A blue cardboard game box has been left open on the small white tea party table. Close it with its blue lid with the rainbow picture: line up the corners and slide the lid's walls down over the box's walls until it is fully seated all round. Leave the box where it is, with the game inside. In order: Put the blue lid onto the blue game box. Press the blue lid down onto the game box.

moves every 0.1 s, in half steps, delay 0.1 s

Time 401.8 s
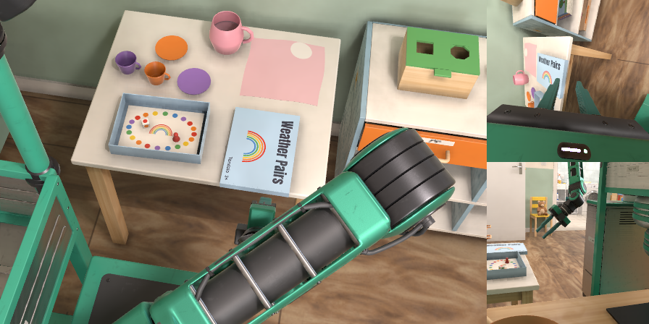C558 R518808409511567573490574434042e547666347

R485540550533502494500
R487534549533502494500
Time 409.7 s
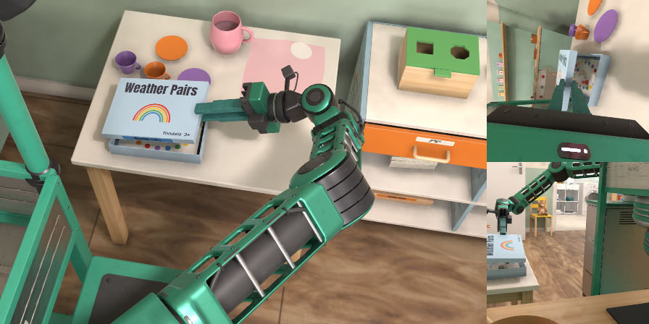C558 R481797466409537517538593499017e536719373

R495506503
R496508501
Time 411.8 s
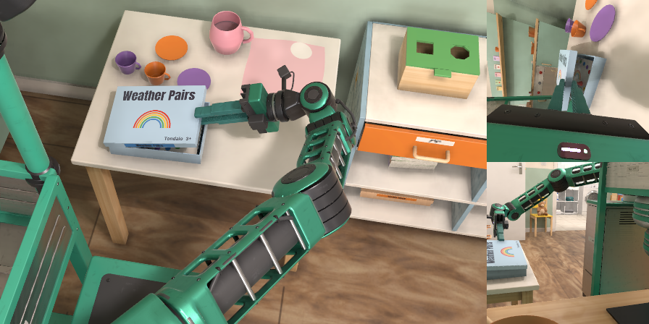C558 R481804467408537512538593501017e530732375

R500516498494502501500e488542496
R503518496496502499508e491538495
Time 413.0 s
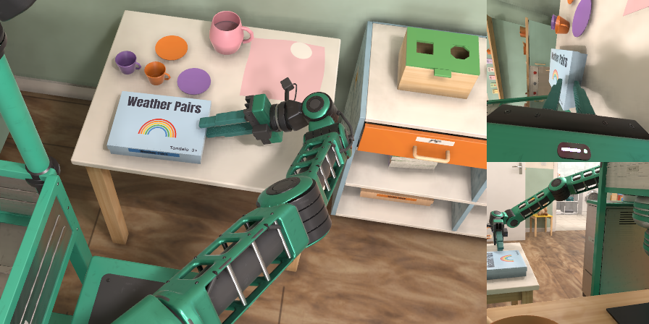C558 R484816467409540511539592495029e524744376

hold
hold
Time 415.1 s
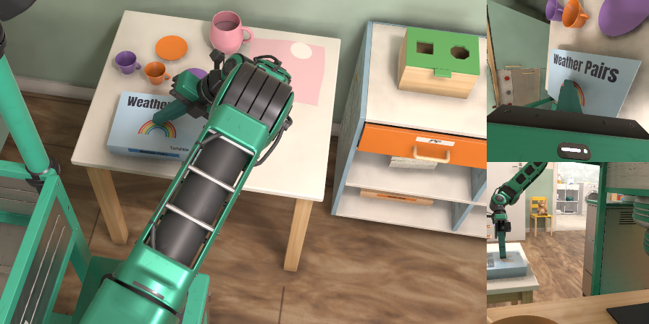C558 R455813471430571508570571491000e505694394

hold
R498514500
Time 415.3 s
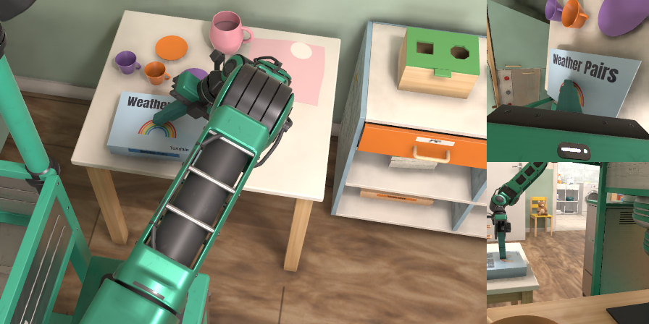C558 R456814471430571508570571491000e505695394

hold
hold
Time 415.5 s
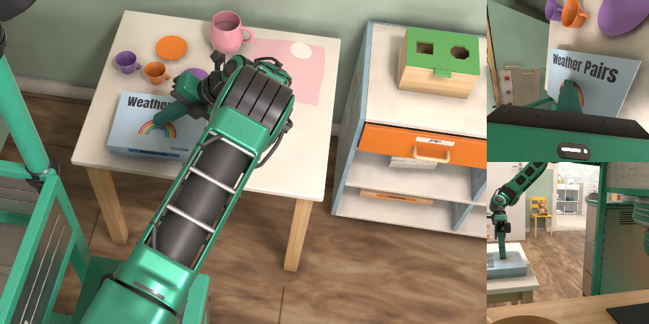C558 R456814471430570508570571492000e505695394

R502486498
R510456497500500498540
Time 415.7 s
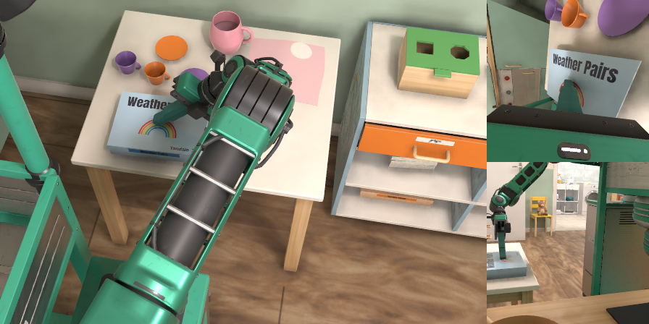C558 R456814471429570508570571492000e505696394

R533424494500500498540e525452479
R560414492500500500540e538452471
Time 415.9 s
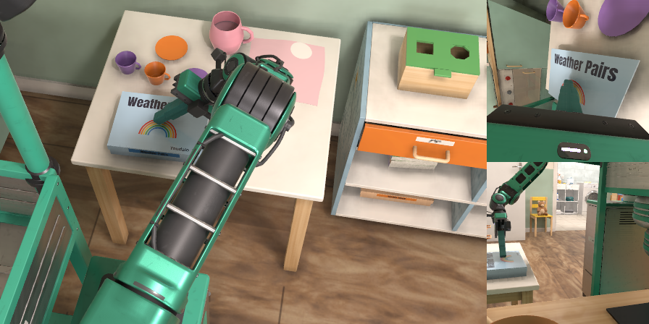C558 R457810471430571508570571491000e506692394

R584422489500500500540
R594438489500500500536
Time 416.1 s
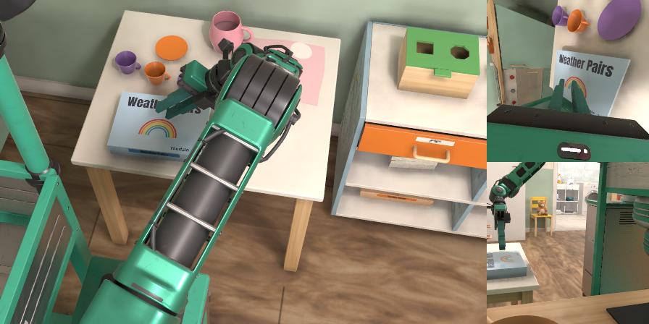C558 R462802470430571509570571491034e508685391

R590456488
R570472489
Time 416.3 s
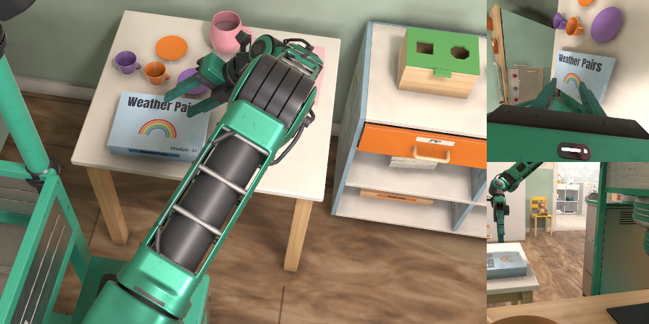C558 R472795469430571509571570491070e513682388

R541486494
hold
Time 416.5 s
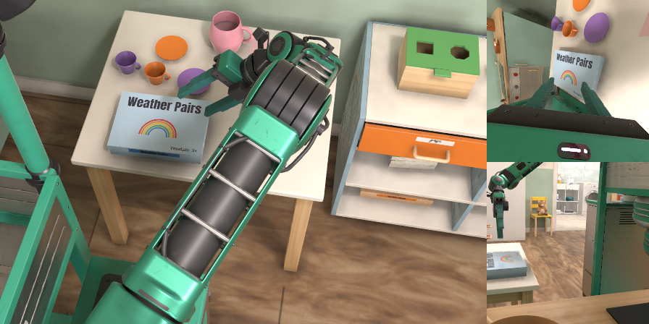C558 R480792468430571509570570491070e517682385

hold
hold
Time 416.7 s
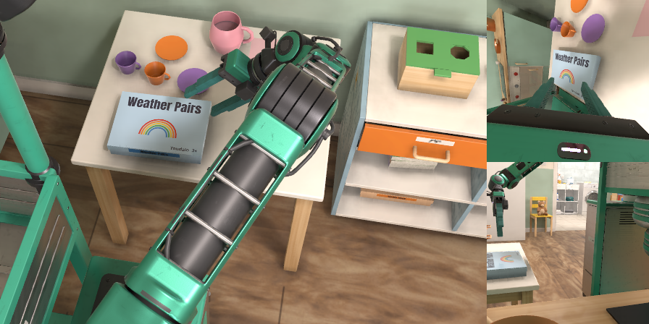C558 R482791467430571509570571491070e518682384

hold
hold
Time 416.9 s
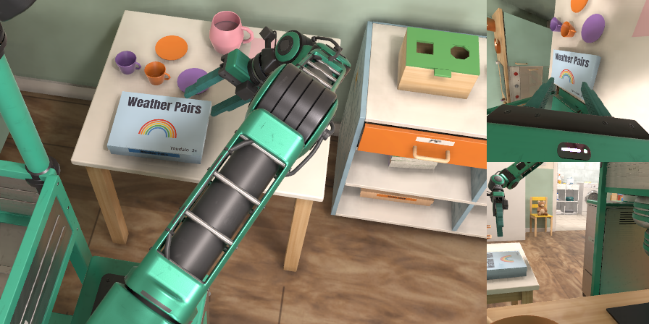C558 R482791467430571509570571491070e518683384

hold
hold
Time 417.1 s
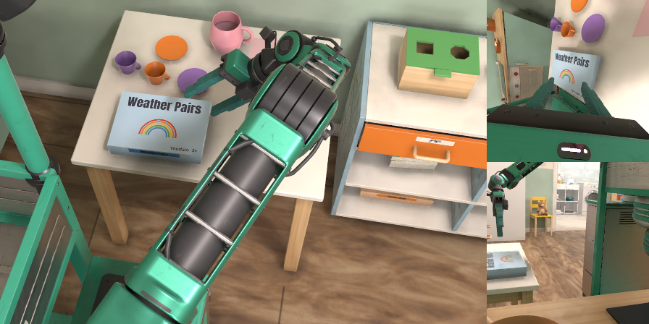C558 R482791467430571509570571491070e518683384

hold
hold
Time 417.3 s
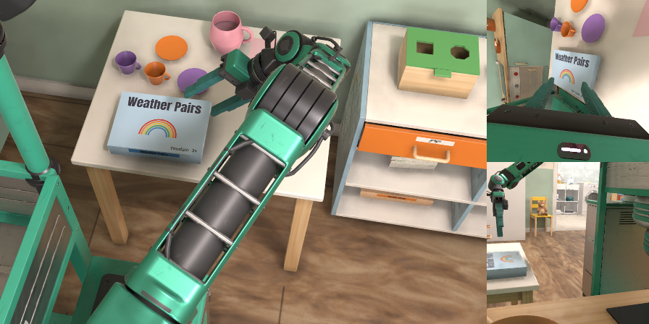C558 R482791467430571509570571491070e518683384

hold
hold
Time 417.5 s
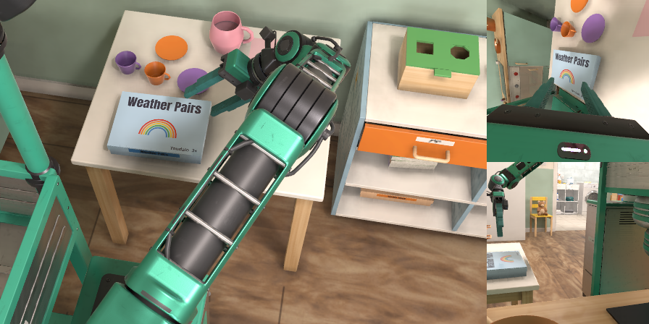C558 R482791467430571509570571491070e518683384

hold
hold
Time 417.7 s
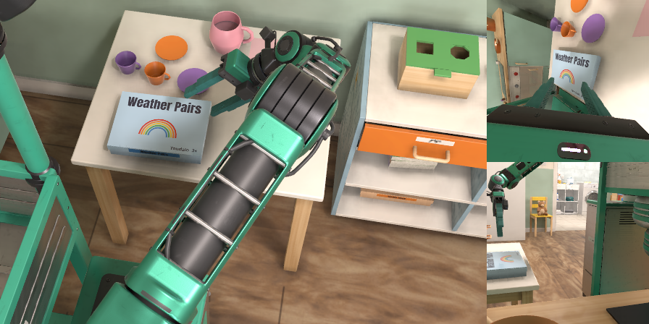C558 R482791467430571509570571491070e518683384

hold
hold
